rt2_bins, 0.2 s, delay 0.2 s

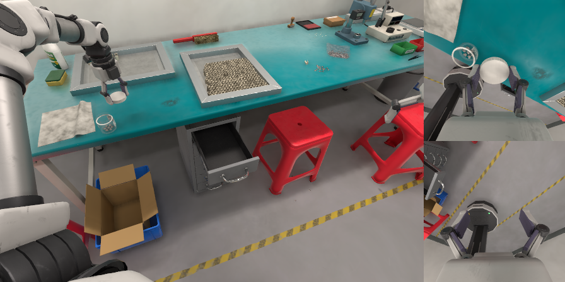R 679 -247 959, 0 0 -100, 0 -100 0, 96. L 564 625 855, 1 0 -100, 98 -21 1, 56. Camera 127 36 1327, 61 29 -74, 43 -90 0

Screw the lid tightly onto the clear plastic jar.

0 128 128 128 128 128 128 0 107 132 127 129 129 155 132
